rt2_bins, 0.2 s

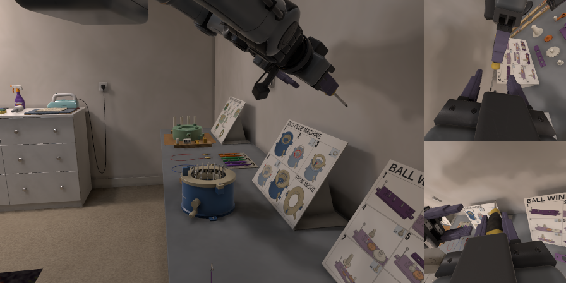R 490 -5 442, 59 71 -39, 58 -70 -41, 30. L 458 73 466, 61 -66 -43, -57 1 -82, 56. Base. Camera 323 -689 473, -9 97 -23, 100 10 1

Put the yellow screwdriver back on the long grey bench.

0 128 128 128 128 128 128 255 128 128 128 128 128 128 103 128 128 128
